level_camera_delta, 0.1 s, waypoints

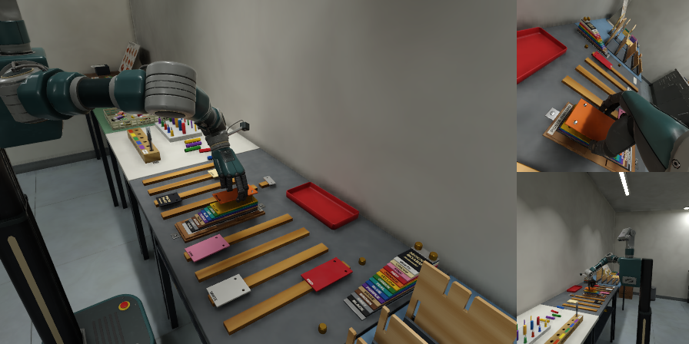R -69 512 819, 1 100 -1, 52 -1 -86, 56, tips 15 10 125, 24 81 125, 6 81 125, -10 40 64, -22 39 57. Base. Camera 598, 0 47 88, 100 0 0

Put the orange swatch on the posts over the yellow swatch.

R501521500500499501498t500501500i500499500m500500501r500500500l500500500 B500500500
